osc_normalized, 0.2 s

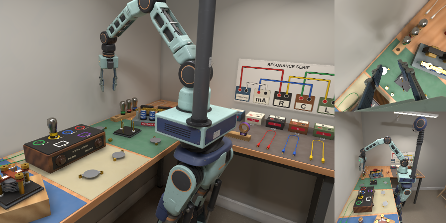R 637 -35 233, 19 -9 -98, -41 -91 0, 54. Base. Camera -499 839 536, 59 -75 -30, -78 -63 3

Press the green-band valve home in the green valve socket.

[0.067, -0.232, -0.004, 0.005, 0.004, -0.392, 0.21, 0.000, 0.000, 0.000]
